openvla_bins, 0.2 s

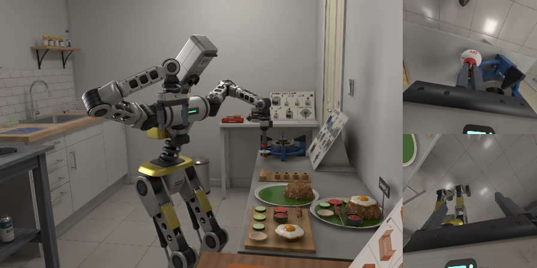R -101 -33 1276, 4 98 19, -66 17 -73, 110. L 351 39 1927, 5 98 18, 18 -19 97, 9. Base. Camera 534, -4 -98 -19

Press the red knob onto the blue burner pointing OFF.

128 128 128 128 128 128 255 129 131 130 129 133 128 0 128 128 128
